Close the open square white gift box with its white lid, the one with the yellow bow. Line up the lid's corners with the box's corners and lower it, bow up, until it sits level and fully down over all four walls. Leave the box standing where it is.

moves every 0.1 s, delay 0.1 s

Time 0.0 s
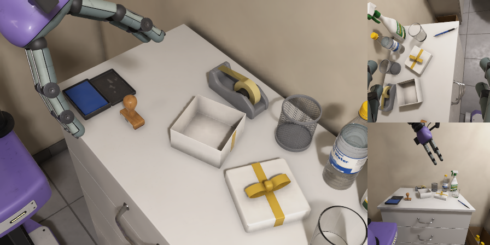C549 R476590342563576485439536429126t518426647i518574647m482574647r482426647e356562367

hold
Rt500498499i500503499m500503499r500497499
Rt500490495i500510495m500510495r500490495
Rt500481488i500520489m500520489r500480489
Rt500477483i500524484m500524484r500476484
Rt500482485i500519486m500519486r500481486
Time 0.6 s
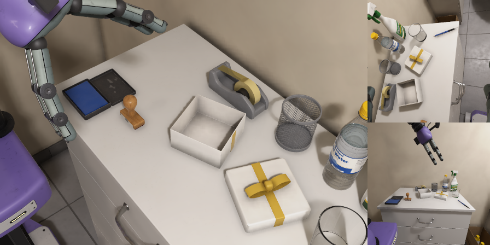C549 R476590342563576485439536429126t518408635i518591637m482591637r482409637e356562367

Rt500491491
Rt500497497
hold
Rt500501500i500499500m500499500r500501500
R504504501499498501500t500506505i500493504m500493504r500507504
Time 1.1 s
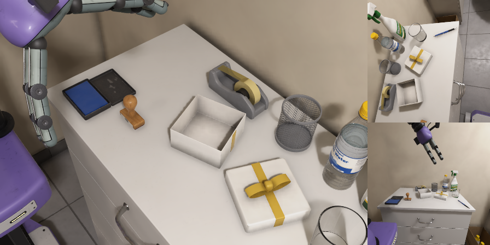C549 R476590342563576485439536429126t518399627i518600630m482600630r482400630e356562367

R511511503498495502500t500512510i500488508m500488508r500512508
R520520505497492504500t500504503i500495504m500495504r500505504
R527527507495489505500t500513508i500478511m500478511r500522511
R532532509494487505500t500504503i500497501m500497501r500503501
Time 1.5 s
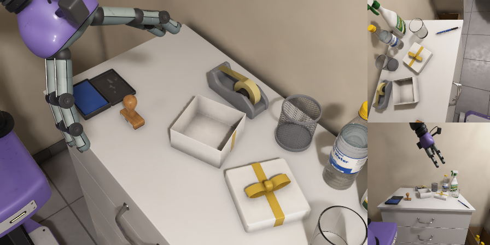C549 R484598344561578488446530421126t518409635i518588638m482588638r482412638e364561366

R534536509494485506500i500500499m500500499r500500499
R535538509494484506500t500501501i500495502m500495502r500505502
R536538509494483505500t500513505i500476509m500476509r500524509
R535538509495483505500t500503502i500496502m500496502r500504502
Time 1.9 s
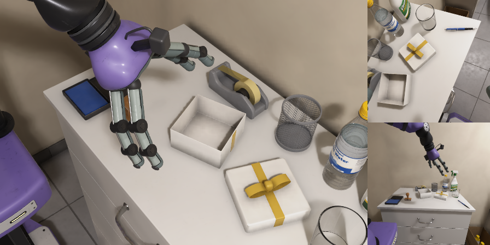C549 R499615348556583495465517408126t518416639i518577643m482577643r482423643e382561365

R534539509495484505500t500496498i500511495m500511495r500489495
R534541509495483504500
R533541509495483504500
R532542508495483504500
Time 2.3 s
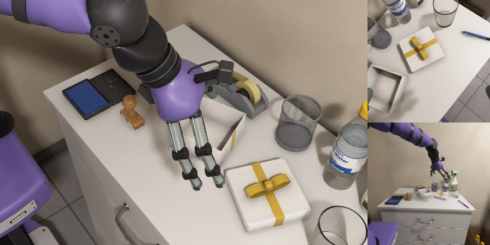C549 R514633352550587502489508401126t518413638i518587638m482587638r482413638e402565365

R531542508495482504500t500499500
R530542508496482503500
R528542507497483503500
R523539506497486502500
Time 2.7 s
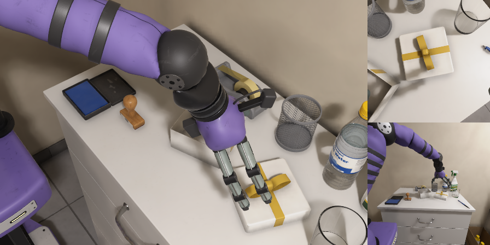C549 R527652356543590508516502401126t518412638i518588638m482588638r482412638e420574362

R518533505498490501500
R513523504499494500500
R508516502
R504509501
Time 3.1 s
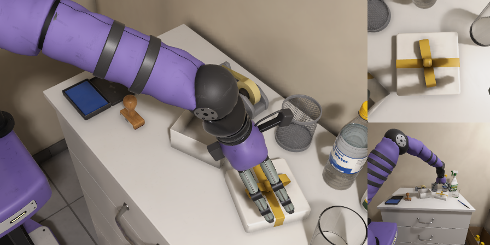C549 R533663357541591511526500403126t518412638i518588638m482588638r482412638e428579360

R501503501500500500500
hold
hold
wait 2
R501508500
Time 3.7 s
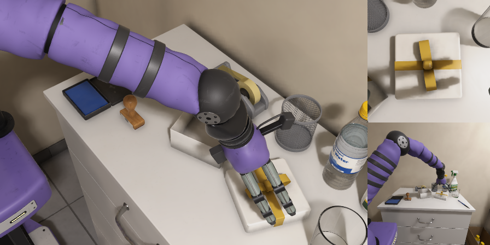C549 R534664358541591511526500403126t518412638i518588638m482588638r482412638e430580360

R503518501
R506527502
R507529503
R504518502
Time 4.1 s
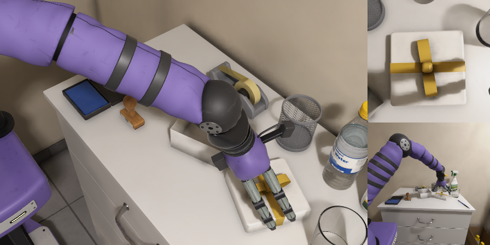C549 R535673358541591511526500403126t518412638i518588638m482588638r482412638e435584359

R501506501
hold
hold
R502509501t500503503i500498502m500498502r500502502
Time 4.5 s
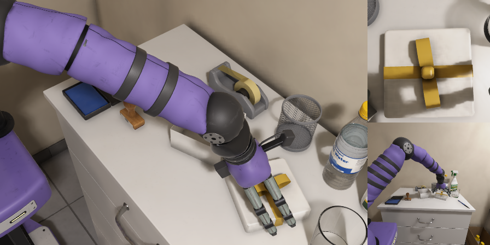C549 R536676359541591511526500403126t518412638i518588638m482588638r482412638e435585359

R504517501t500509506i500492505m500492505r500508505
R505516501t500514508i500488507m500488507r500512507
R503509501t500513506i500488507m500488507r500512507
R501503501t500509503i500490504m500490504r500510504
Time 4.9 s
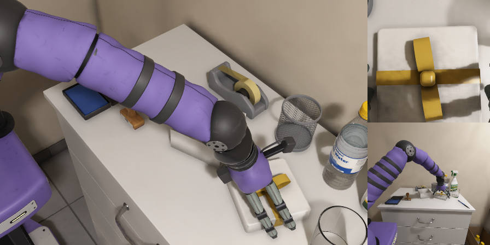C549 R538682359541591511526500403126t518423645i518579643m482579643r482421643e438588359

R500501500t500505501i500490502m500495501r500505501
Rt500503500i500489501m500503499r500497499
Rt500493498i500497502m500494503r500506503
Rt500497499i500494503m500487505r500515505
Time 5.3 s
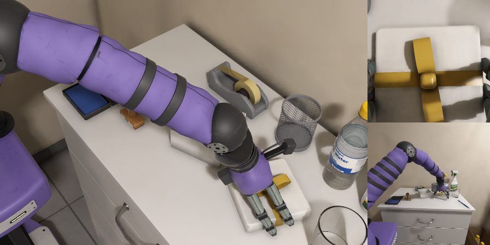C549 R538683359541591511526500403126t518428646i518570646m482577644r482422644e439588359

Rt500503501i500486504m500480505r500521506
Rt500507502i500484504m500480505r500521506
hold
R500500501
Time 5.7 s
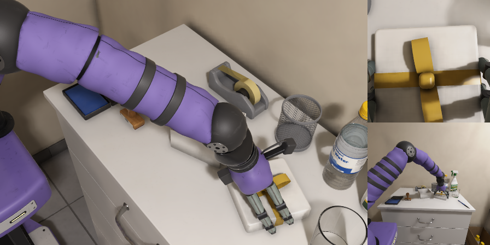C549 R538682359541591511526500403124t518427646i518568647m482570646r482427645e438588359

R500494501i500486503
R500485501
R498475503500498499500m500487504
R496470505500496499500i500487503
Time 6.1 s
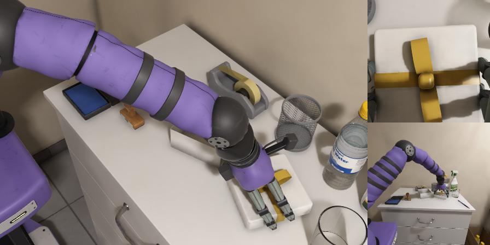C549 R538676360541591511527500404124t518427646i518567648m482569647r482427645e436586360

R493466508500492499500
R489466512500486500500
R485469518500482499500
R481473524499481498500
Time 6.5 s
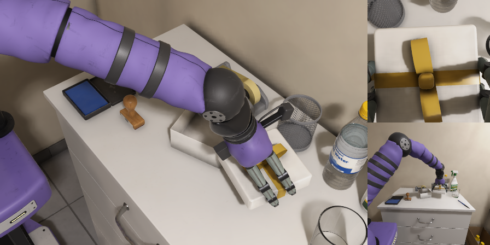C549 R534663364539590517541499409124t518427646i518567648m482569647r482427646e431581359

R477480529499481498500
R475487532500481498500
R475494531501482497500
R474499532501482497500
